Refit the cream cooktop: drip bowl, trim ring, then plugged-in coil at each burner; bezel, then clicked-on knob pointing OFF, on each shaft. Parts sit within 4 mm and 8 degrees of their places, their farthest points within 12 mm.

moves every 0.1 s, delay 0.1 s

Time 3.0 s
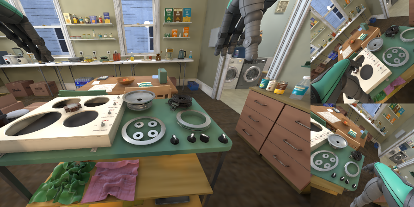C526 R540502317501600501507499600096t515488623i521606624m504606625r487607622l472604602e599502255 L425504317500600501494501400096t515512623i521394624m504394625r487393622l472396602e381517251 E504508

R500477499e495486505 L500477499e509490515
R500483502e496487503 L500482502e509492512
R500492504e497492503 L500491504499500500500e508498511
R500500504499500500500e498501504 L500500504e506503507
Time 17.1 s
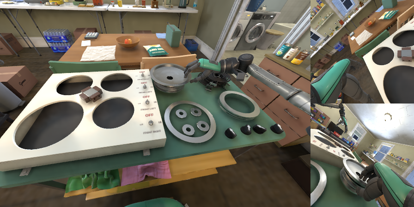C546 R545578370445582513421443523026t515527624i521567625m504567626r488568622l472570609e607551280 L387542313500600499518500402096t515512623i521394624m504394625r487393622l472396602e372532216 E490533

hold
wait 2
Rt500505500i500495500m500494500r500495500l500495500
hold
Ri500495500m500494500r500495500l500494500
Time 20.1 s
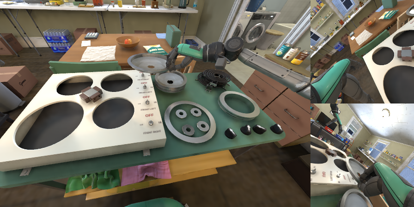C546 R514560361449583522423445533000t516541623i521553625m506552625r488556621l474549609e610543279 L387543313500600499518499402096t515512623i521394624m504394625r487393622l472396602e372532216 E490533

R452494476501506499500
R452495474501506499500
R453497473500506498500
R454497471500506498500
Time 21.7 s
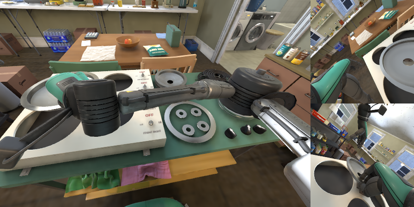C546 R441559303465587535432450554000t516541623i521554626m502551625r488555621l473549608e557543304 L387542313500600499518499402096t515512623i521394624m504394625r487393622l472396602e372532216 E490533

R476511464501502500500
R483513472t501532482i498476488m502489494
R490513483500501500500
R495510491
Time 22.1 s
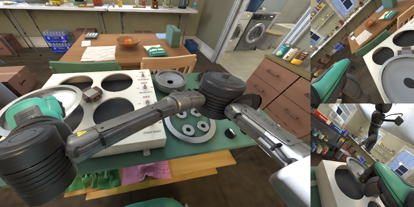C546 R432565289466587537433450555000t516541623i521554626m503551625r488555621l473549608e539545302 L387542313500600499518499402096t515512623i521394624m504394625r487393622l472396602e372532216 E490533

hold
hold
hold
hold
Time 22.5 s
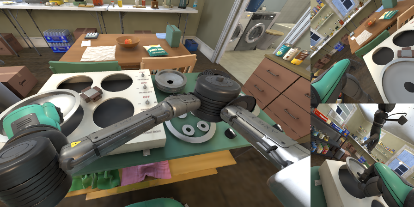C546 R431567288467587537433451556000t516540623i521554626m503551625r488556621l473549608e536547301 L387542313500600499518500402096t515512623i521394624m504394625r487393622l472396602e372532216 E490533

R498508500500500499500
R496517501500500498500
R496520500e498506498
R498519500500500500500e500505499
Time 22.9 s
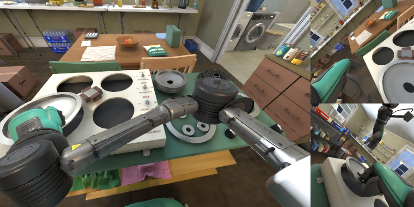C546 R430572288469588537432452556000t516540623i521554626m503551625r488556621l473549608e535548301 L387542313500600499518500402096t515512623i521394624m504394625r487393622l472396602e372532216 E490533

R500515500t500532483r500496498
R501511500
hold
R500501499
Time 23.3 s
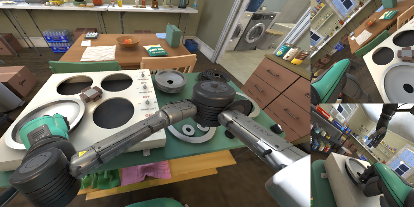C546 R430578288468588536432452556000t516541623i521554626m503551625r488555621l473549608e536551300 L387542313500600499518499402096t515512623i521394624m504394625r487393622l472396602e372532216 E490533

hold
hold
R500500500500500500500t499525489i498482492m502491496r500497499
Rt499509497i499494498m501497499r500499500
R500499500t500499500i500501500m500501500r500501500l500501500
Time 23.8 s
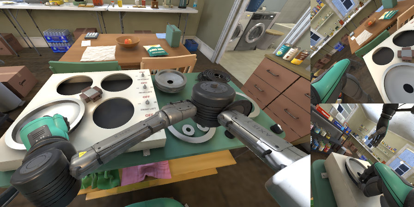C546 R430578288468588536432452556000t516540623i522554626m503551625r488556621l473549608e535551300 L387542313500600499518500402096t515512623i521394624m504394625r487393622l472396602e372532216 E490533

Ri499501500r500501500
Rt500498499i500501499m499502499r500502499l500503500
Rt500498500i500501499m500502499r500502500l500503500
Rt500493500i500505499m500507499r500505500l498507500
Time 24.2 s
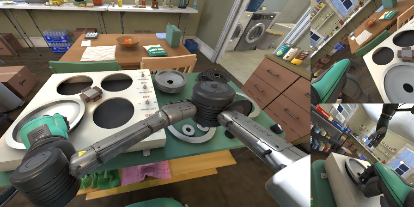C546 R429578288469588536432453556001t516539623i521557626m502554626r488557621l473550608e535551300 L387542313500600499518499402096t515512623i521394624m504394625r487393622l472396602e372532216 E490533

Rt499485501i500512499m500509500r500508500l499516501
Rt499483502m501511501r500508500
R501500499t499482502i500506500r500505500
Rt499483502m501504500l500505500
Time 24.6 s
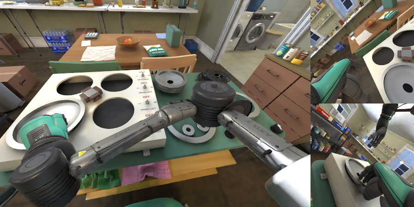C546 R429578288468588536433452556016t516534622i522566625m503563625r487565621l472564609e535551300 L387542313500600500518500402096t515512623i521394624m504394625r487393622l472396602e372532216 E490533

Rt499483503i499499501
Rt499483503
Rt499483503i500499500
R501503500t500483503
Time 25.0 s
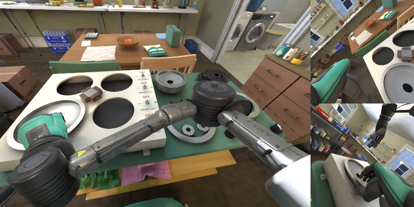C546 R429577288468587537433452556023t515529623i521567626m504567625r487567621l472569609e535551301 L387542313500600500518500402096t515512623i521394624m504394625r487393622l472396602e372532216 E490533

R501503500t500483502
R501503499
R501503499t500484502
R502502498
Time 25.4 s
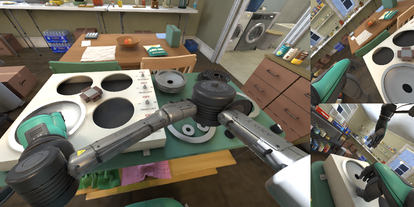C546 R430576288468587536433452556026t515526624i521566625m504567625r487567621l472569609e535550301 L387542313500600499518500402096t515512623i521394624m504394625r487393622l472396602e372532216 E490533

R503502497
R503502496
R503502496t500488501
R503501496t500489501
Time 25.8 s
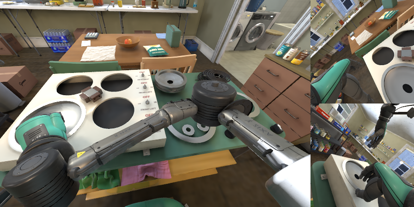C546 R430576287468587536433452556029t515522625i521566625m504567625r487567621l472569609e535550301 L387542313500600499518500402096t515512623i521394624m504394625r487393622l472396602e372532216 E490533

R503495498t500491501
R504487501t500492501
R511481508499500499500t500499500e512489505
R522480517498500498500t500511499e524488507
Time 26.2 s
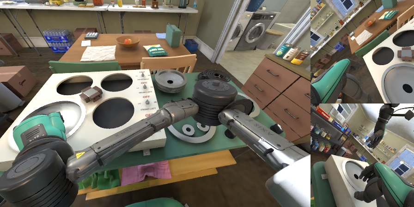C546 R432573286468588536433452556038t514514626i521566625m504567625r487567621l472569609e536549301 L387542313500600499518499402096t515512623i521394624m504394625r487393622l472396602e372532216 E490533

R533484525497501498500t501513498e539491508
R541490531496501497500t500511499e549494506
R543494533496501497500e555495502
R544497533495501497500t500502500e555496497
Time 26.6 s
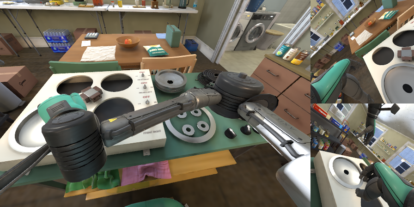C546 R445566296472590533432457559027t515525625i521566625m504567625r487567621l472569609e552545304 L387542313500600500518500402096t515512623i521394624m504394625r487393622l472396602e372532216 E490533

R544499533495501496500e555496493
R544501533495500496500e552496488
R543501534496500497500e550495484
R543502534496501497500e546494482
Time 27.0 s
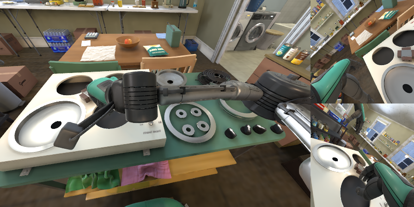C546 R464566311477594526430465563024t515527625i521566625m504567625r487567621l472569609e576544301 L387542313500600500518500402096t515512623i521394624m504394625r487393622l472396602e372532216 E490533

R544503533495501497500e541494480
R544503534495501497500e537494479
R543504534495501497500e532494479
R543504533496501497500e527494480
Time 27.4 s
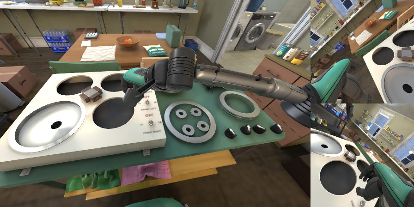C546 R484567325481596520429473565024t515527625i521566625m504567625r487567621l472569609e595541293 L387542313500600499518500402096t515512623i521394624m504394625r487393622l472396602e372532216 E490533

R543505533496501496500
R543505534495501497500
R544505534495501497500
R544506534496501497500
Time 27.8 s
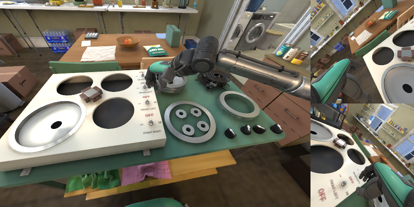C546 R503570340486598513429481568024t515527625i521566625m504567625r487567621l472569609e605539285 L387542313500600500518500402096t515512623i521394624m504394625r487393622l472396602e372532216 E490533

R543506533496501497500
R542507533496500497500
R539506531496500497500
R534505527496501497500e499498501
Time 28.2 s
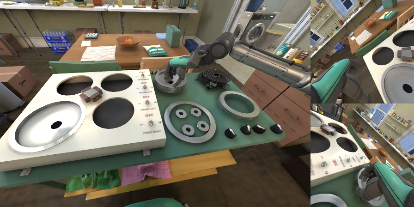C546 R522573354490599506429489570024t515527625i521566625m504567625r487567621l472569609e608539281 L387542313500600500518500402096t515512623i521394624m504394625r487393622l472396602e372532216 E490533

R525504519e499496502
R517502512499500498500
R509502506
hold
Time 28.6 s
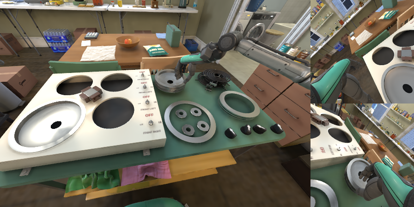C546 R534574363494600502429494571024t515527625i521566625m504567625r487567621l472569609e608538282 L387542313500600499518499402096t515512623i521394624m504394625r487393622l472396602e372532216 E490533

hold
hold
R500499500
R501500500
R503506501
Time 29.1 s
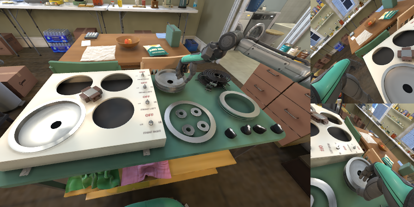C546 R535574364494600502429494571024t515527625i521566625m504567625r487567621l472569609e608538282 L387542313500600499518500402096t515512623i521394624m504394625r487393622l472396602e372532216 E490533

R506513501499500500500
R505516501
R502516500
R500513500
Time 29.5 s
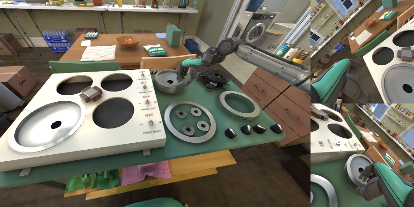C546 R537580364494600501429495571024t515527625i521566625m504567625r487567621l472569609e608540281 L387542313500600499518500402096t515512623i521394624m504394625r487393622l472396602e372532216 E490533

R500510499
R500505499
R500501500
hold
